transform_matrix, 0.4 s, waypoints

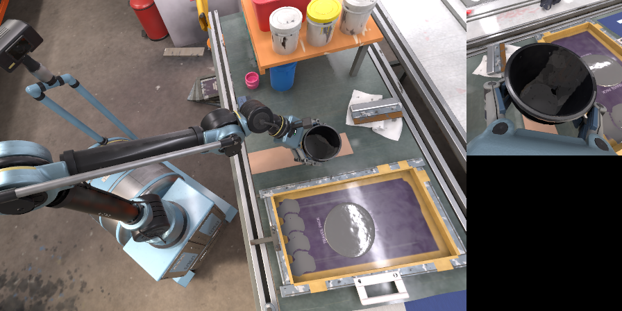R 649 509 145, 66 35 -66, 25 -94 -25, 97. Camera 723 134 893, -35 25 -90, 80 58 -15
matrix: 0.709 0.248 0.660 0.649 0.000 -0.936 0.351 0.509 0.705 -0.249 -0.664 0.145; gripper: 0.097

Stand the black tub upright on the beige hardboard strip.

matrix: 0.551 0.422 0.720 0.603 0.216 -0.906 0.365 0.520 0.806 -0.046 -0.590 0.133; gripper: 0.080
